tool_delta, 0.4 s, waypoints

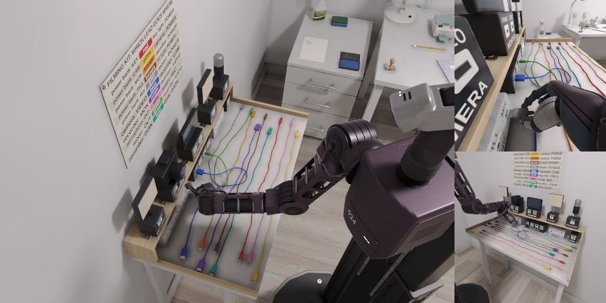R -112 1225 777, -57 78 25, 58 18 79, 4, tips 14 26 105, 22 48 106, 5 37 53, -8 34 48, -18 32 46. Base. Camera 2048, 0 78 62, 100 0 0

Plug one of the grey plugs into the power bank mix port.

R502499502503500506496t505516495i495484493m500500500r500500500l501500500 B500500500
